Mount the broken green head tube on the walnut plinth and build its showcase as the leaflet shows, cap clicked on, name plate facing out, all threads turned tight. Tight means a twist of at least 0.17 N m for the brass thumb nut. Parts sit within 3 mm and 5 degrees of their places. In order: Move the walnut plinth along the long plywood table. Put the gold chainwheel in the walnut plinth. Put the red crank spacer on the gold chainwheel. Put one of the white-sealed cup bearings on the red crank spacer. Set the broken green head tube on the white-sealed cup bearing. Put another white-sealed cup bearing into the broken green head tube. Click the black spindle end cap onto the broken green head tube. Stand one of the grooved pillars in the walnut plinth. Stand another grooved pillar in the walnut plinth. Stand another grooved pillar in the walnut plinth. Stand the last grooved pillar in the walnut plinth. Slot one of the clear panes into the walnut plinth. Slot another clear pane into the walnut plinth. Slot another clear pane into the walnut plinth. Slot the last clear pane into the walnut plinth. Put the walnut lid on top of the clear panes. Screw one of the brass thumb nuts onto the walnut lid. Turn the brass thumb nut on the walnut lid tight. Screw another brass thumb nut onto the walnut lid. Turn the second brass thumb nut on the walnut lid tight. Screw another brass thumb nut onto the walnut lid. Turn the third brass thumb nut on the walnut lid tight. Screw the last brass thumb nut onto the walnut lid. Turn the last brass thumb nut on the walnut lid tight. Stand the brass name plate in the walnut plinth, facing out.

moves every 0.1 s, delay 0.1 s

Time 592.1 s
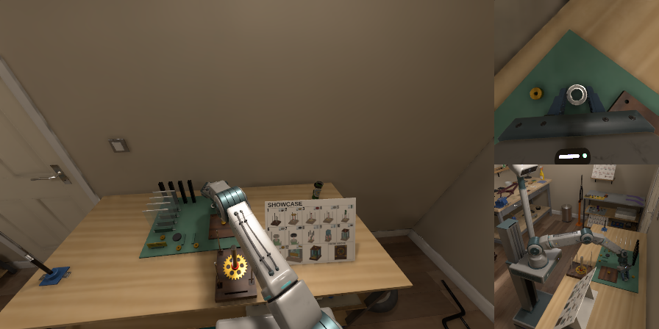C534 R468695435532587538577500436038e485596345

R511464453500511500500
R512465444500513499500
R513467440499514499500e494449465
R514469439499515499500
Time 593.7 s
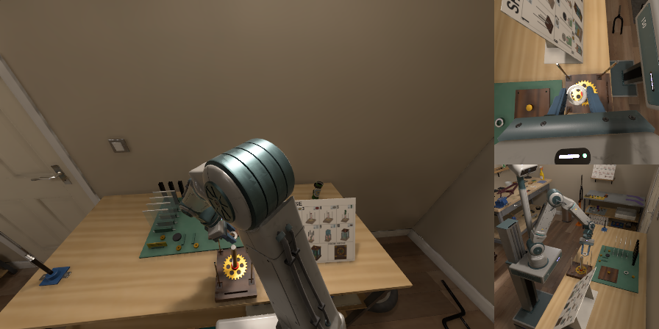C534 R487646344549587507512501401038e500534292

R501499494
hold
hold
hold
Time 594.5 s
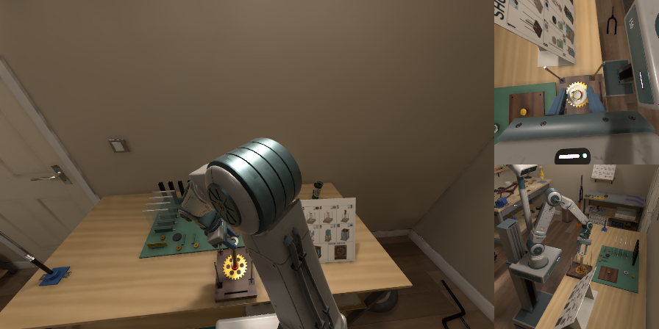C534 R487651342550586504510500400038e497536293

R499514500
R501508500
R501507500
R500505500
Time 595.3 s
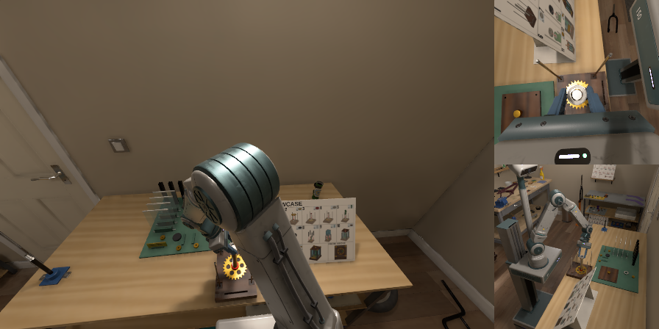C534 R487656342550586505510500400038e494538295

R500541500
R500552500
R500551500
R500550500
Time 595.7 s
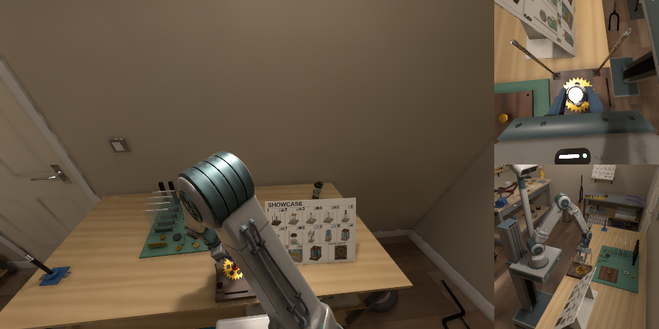C534 R487675342551586505510500400038e483548303

R500548500
R500534500
R500517500
R500505500
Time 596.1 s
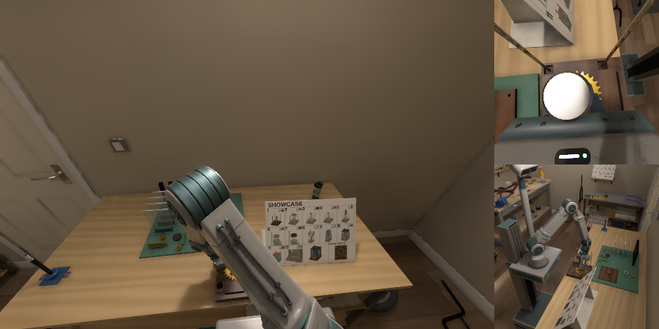C534 R487689342550586505510500400038e475557309

hold
hold
hold
R501500500500500500512
hold
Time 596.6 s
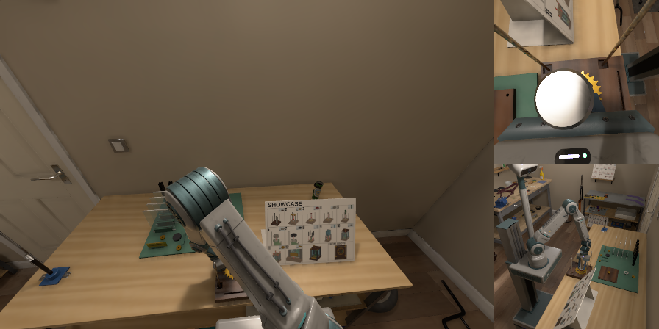C534 R487690342550586505510500400038e474558309

hold
R500499500
R500491500
R500476500
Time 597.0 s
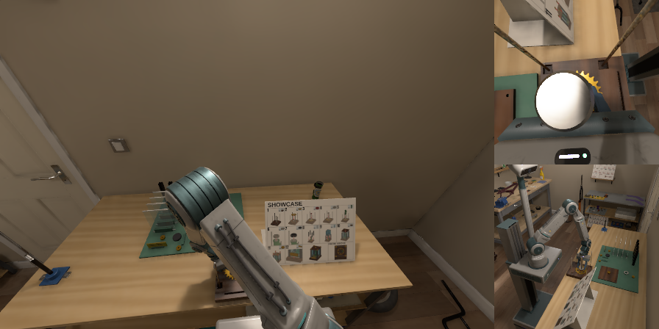C534 R487689342550586505510500400050e475557309

R500459500e522471482
R500445499e531464476
R500438499e537463474
R501435500e539466473
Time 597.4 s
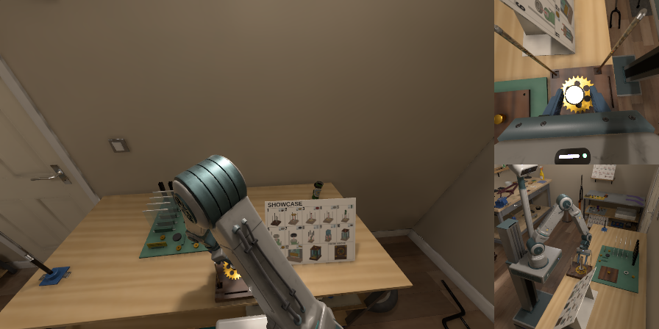C534 R487668342550587505510500400050e487543300

R502435501500499500500e539470473
R504435503500497500500e539474474
R512438509500495499500e538479476
R522444516499494499500
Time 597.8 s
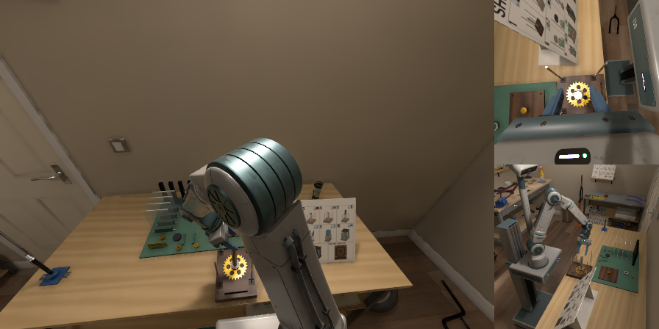C534 R489641343549587507514500401050e504532289

R533454524499493499503
R543464531500492500500
R549476535501492500500
R553486537501492499500
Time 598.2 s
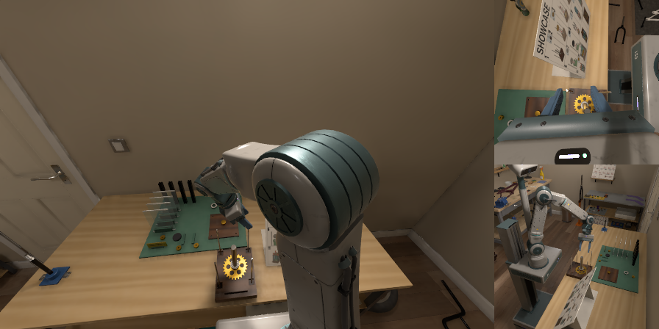C534 R505625355548587512524500403053e516528284

R553493538500491499500
R553497539500491500500
R554500539501491500503
R554502540501490499500
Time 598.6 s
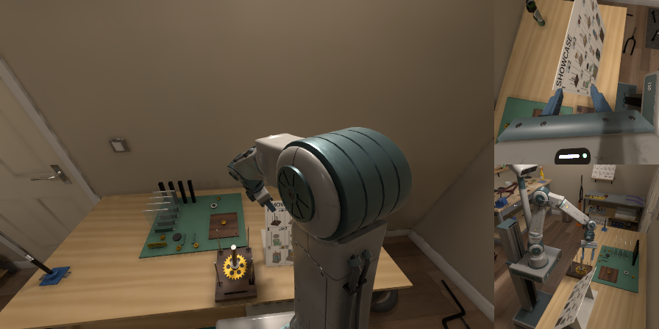C534 R528624370546587517536499407056e521528287

R552504540501490499500
R551506541501490500500
R551509542501490500500
R550511543501490500500
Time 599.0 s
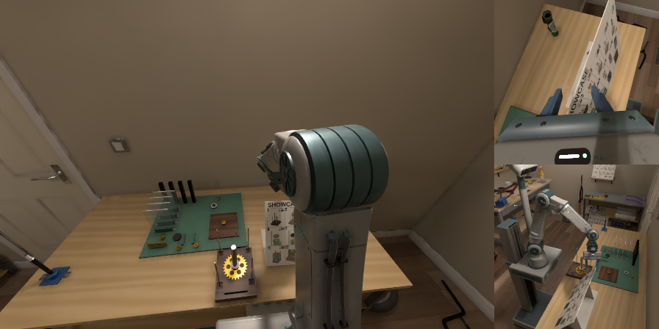C534 R549626386544587524549499413056e522530296

R548514543501490500503
R547516544501490500500
R546519544501490500500
R544522545501490500500
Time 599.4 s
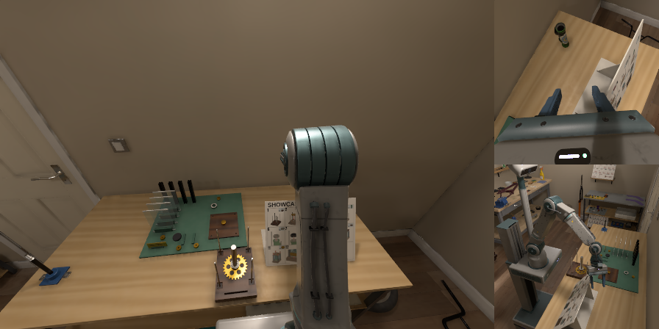C534 R569632404540587530561499421059e528537312

R543524545501490500500
R542525545501490500500
R541527545501491500500
R540528545501491500500e534537537
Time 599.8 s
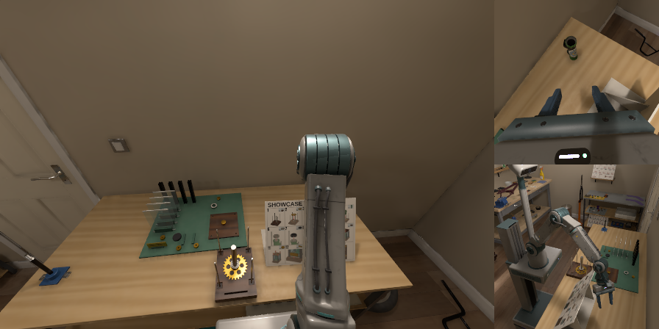C534 R587642422535587535571499430059e541548328

R540528545501491500500
R540528545501492500500
R541528544501492500500
R540528545501492500500
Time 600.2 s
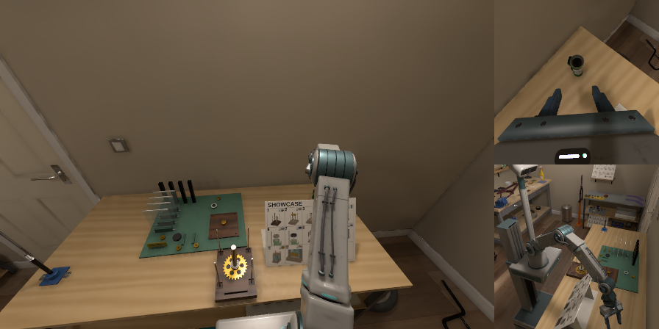C534 R604653440531587539579499438059e557567342

R535525540501494500500
R527520530501496501500
R516513518501497500500
R506507508
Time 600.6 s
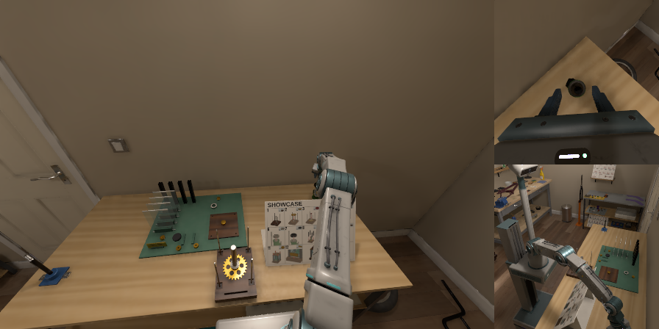C534 R616661452528587541583499444059e567588349

hold
R499501500
R500501500
hold
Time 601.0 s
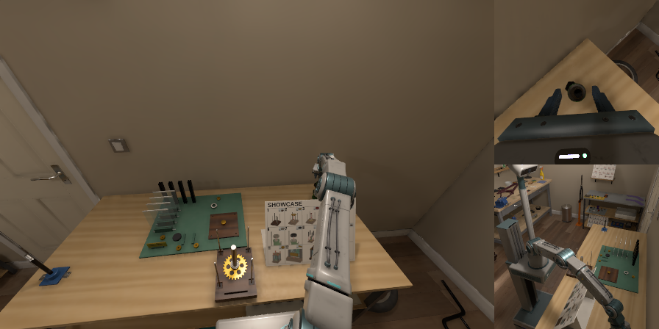C534 R617662453528586541583499444059e568589349

hold
R500515503
R501528505
R501527504
R501513501
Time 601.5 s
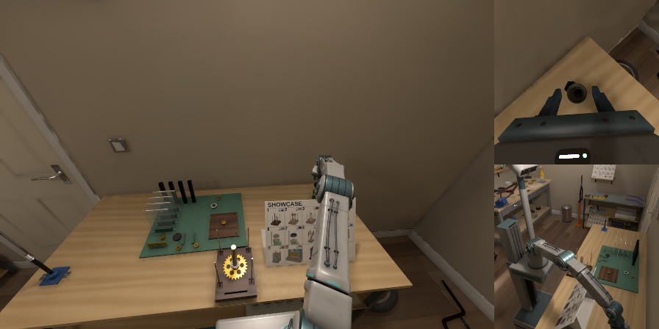C534 R617669454528587541583499444059e568595351

hold
hold
hold
R500500500500500500474
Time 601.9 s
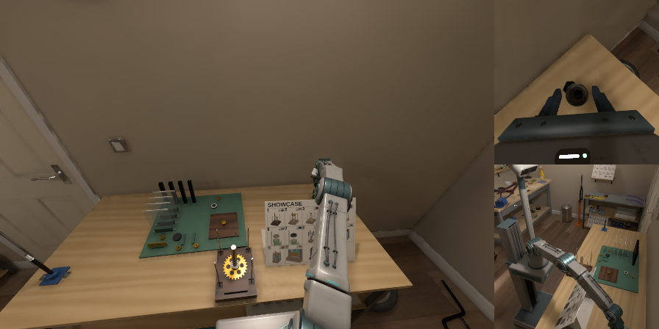C534 R617671454528586541583499444059e568596351

hold
hold
hold
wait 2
R494487496500502501500
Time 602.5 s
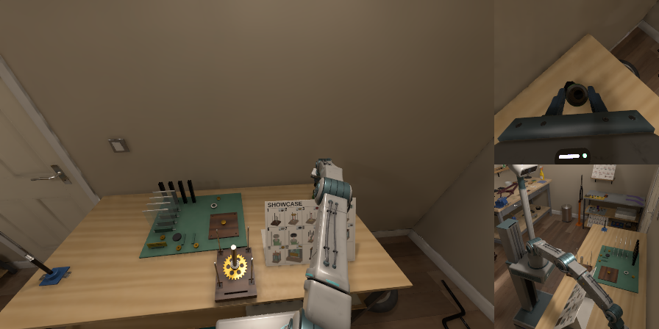C534 R617671454529586541583499444043e568596351

R487473491500504501500
R475460482500507500500
R465457474500510500500
R459456470500513500500
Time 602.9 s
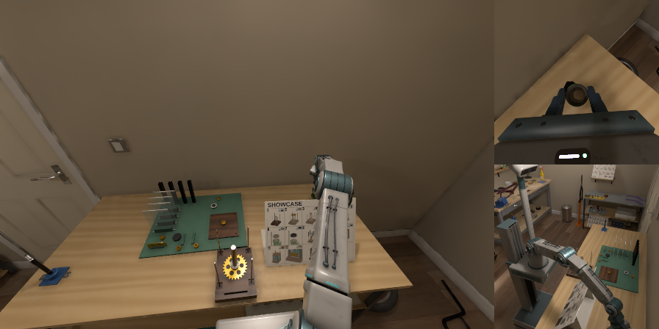C534 R610660449531587539579500438043e560577347

R459456469500514500500
R459457469499515500500e454457480
R459457470499515500500e455463479
R459457470499516500500
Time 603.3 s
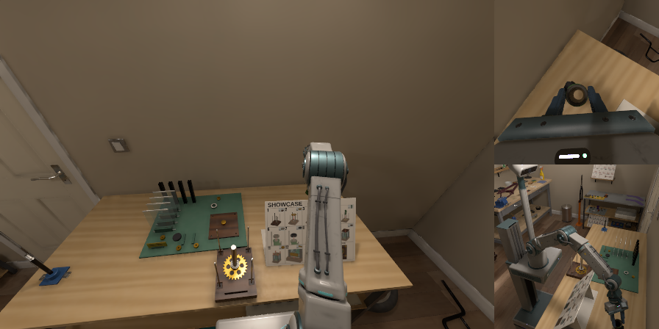C534 R593642437538587532565500424043e542558338

R460456469499516500500
R460456468500517500500
R459457469500517500500
R458458468499518500500
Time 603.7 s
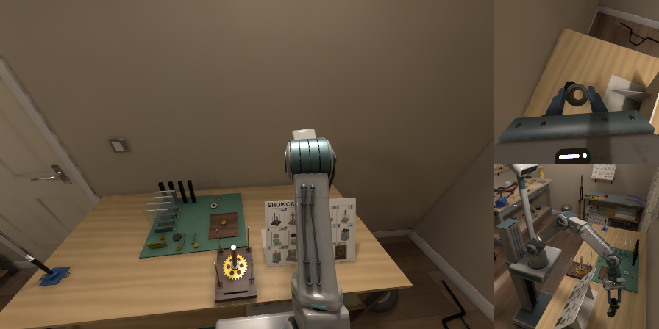C534 R576625424544587523546500411043e528547327

R457460467499518500500
R456463465500518500500
R455465463500518500500
R454470461499518500500
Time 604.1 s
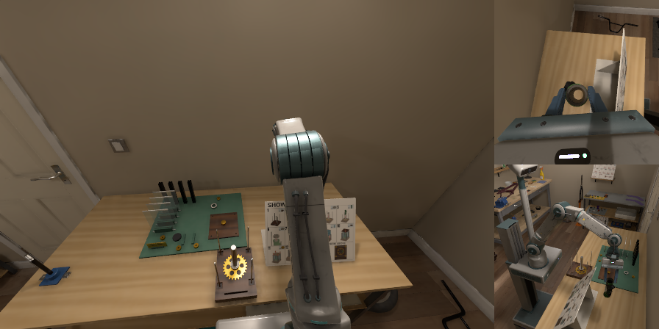C534 R558609410549587511522500402043e520540316

R453474459499518500500
R453479456499518500500
R453482454499518500500
R452487453499518500500
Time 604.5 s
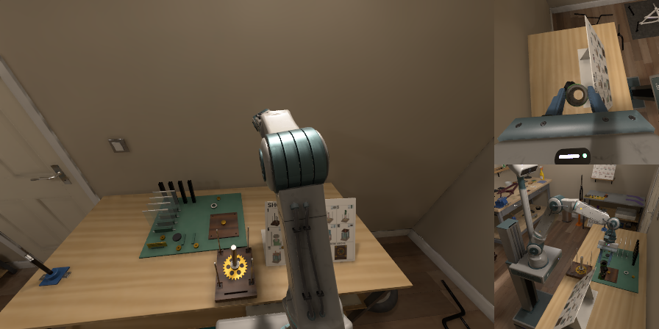C534 R539599393550587498497500400043e515535305

R452491452499518500500
R452495451499517500500
R452497450499517500500
R452500450499516500500
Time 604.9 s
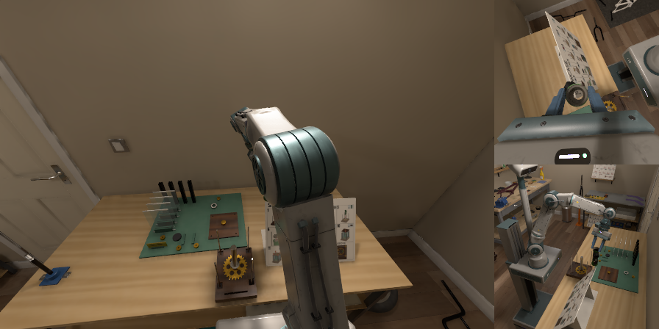C534 R519596374548587486472500404043e513531296

R452503450499516500500e494496481
R453507451499515500500
R454513452499515500500
R458525457499514500500
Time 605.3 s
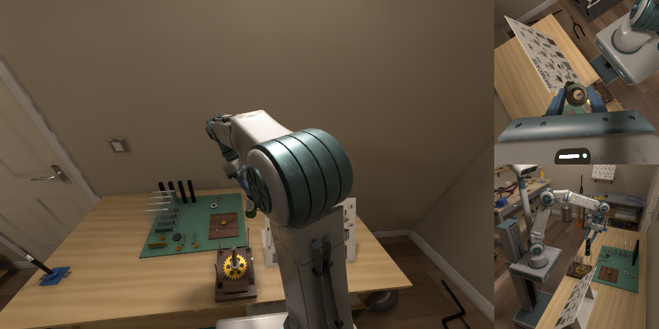C534 R500598353544587476452500412043e511530289

R464535463499513500500
R476536476499510500500
R488530488500507500500
R496518496
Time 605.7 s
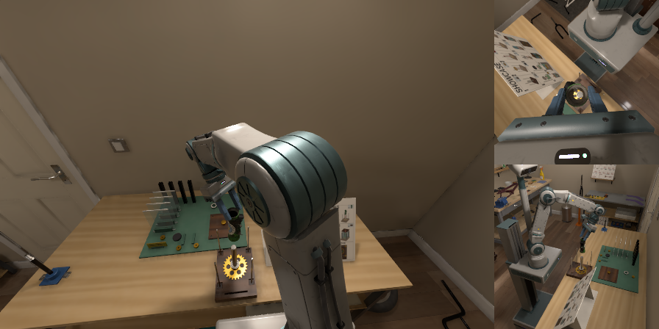C534 R488611341539586469439499421043e508531289

R499508499500501500500
hold
hold
hold
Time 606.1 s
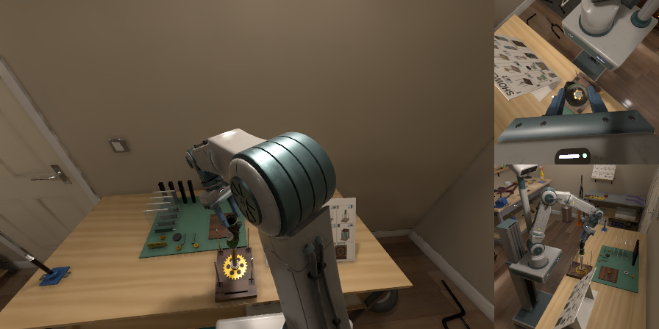C534 R487615340539586468437500422043e507531289

R501513501
R501529501499501499500
R501542501
R500548501
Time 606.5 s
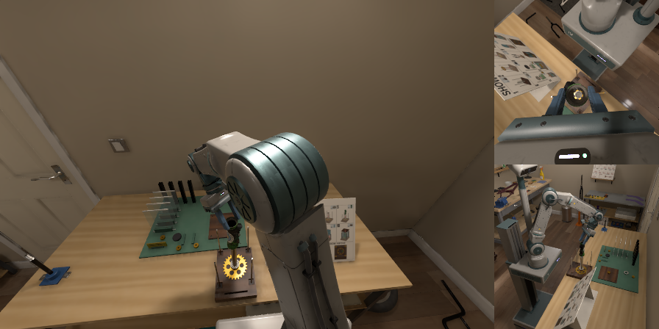C534 R487623340539586467436499423043e503533293

R501550500e479512514
R500551500
R499551500
R500548500
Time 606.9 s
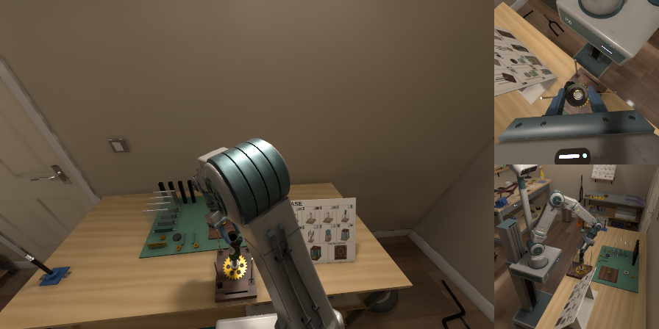C534 R487644341539586467436499423043e494539300

R501531500
R501513500
hold
hold
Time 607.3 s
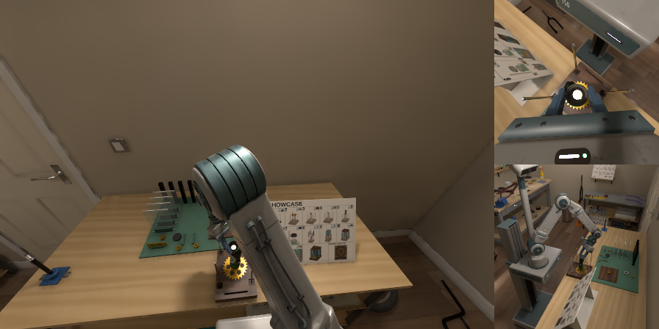C534 R487656341539586467437499423043e491543304

hold
R498501498502502499500
R496503496503502498500
R497503497502496498500
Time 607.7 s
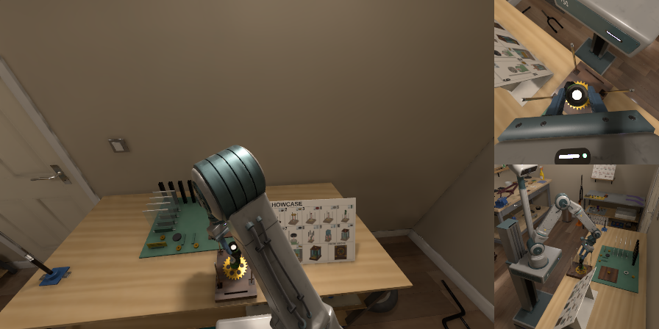C534 R486656340540586468435502424043e490543303

R499503499500492499500
R500502500500500500500
R501501500500509500500
R501501501500503500500
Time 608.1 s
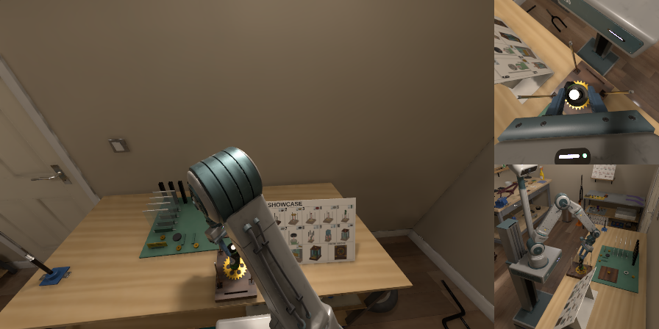C534 R486657340540586469435503424043e489543303

R502501502500493500500
R502502501500497500500
R501502501500507500500
R501502502499503501500
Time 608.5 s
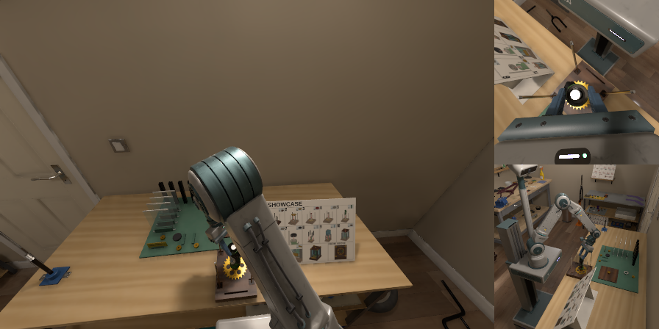C534 R487658340541586469435503424043e489543304

R502501502498494501500
R501500500499494501500
R500501499500501501500
hold
